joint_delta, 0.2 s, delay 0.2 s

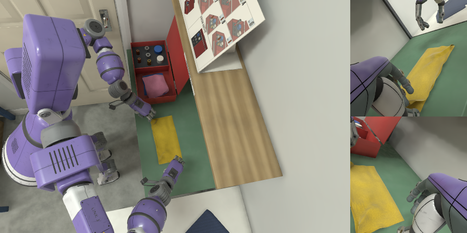R joints 20 106 -33 125 113 3 -26, 403 -305 94, 16 18 -97, 86 45 23, 41, tips 15 24 124, 21 90 125, 4 70 125, -13 70 122. L joints 99 42 -105 131 17 -48 64, 391 -23 68, 14 -17 -97, -62 75 -22, 19, tips 15 -25 124, 21 -68 125, 5 -51 122, -13 -69 122. Torso joints 422. Base. Camera 259 -389 1113, 24 28 -93, 89 -43 11

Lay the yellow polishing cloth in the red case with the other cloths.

R616338523425446254437499t500500500i500500500m500501500 L500500500500500500500501t500500500i500500500m500500500 B500500500
